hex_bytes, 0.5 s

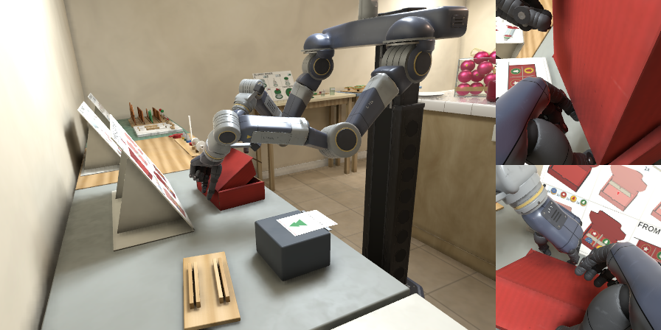R -60 263 991, 13 91 -39, -90 -5 -44, 68, tips 15 7 125, 21 88 125, 4 90 125, -13 87 122, -28 89 109. L -143 353 881, -24 97 -10, 39 0 -92, 24, tips 15 -19 124, 15 -74 125, 7 -43 74, -10 -40 66, -22 -39 59. Base. Camera 397, -2 30 95, 100 6 0

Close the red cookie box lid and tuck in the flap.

79C8498D179080A7C65F07FA77E8008028298028017F880380D805800800805800800800800800800800BF2800800800800800800800800800800800800800800800800800800
